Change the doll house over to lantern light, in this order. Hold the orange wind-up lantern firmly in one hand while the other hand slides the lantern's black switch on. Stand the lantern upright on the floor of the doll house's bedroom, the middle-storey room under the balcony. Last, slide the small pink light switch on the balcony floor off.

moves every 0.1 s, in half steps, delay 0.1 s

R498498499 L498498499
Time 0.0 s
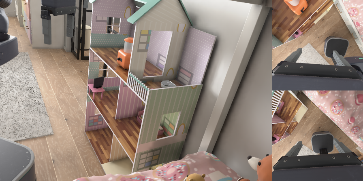C526 R446552427500600500473500404110e384462391 L438540524500600500473500404110e367452511

R498502499 L498502499
R498510499e500512500 L498510499e500512500
R498524499e500526500 L498522499e500526500
R498536499e500538500 L498534499e500538500
R498544499e502542501 L498544499e502542499
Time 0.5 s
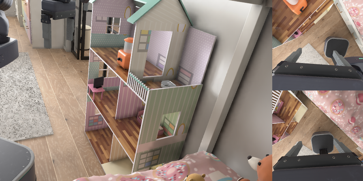C526 R446556427500600500473500404110e384465391 L438544524500600500473500404110e367454511

R498550499e502544501 L498552499e504544501
R498548501e502544501 L498550499e504544501
R498544501e502544499 L498544499e502544499
R498540499e500544500 L498538499e500542500
R498542499e500544500 L498540499e500544500
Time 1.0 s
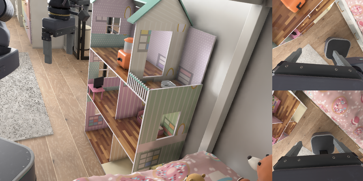C526 R446569427500600500473500404110e384476391 L438557524500600500473500404110e367466511

R498544499e500544500 L498542499e500544500
R498542499e500544500 L498542501e500544500
R498542499e500544500 L498540499e500544500
R498540499e500544500 L498540499e500544500
R498542499e500544500 L498542499e500544500
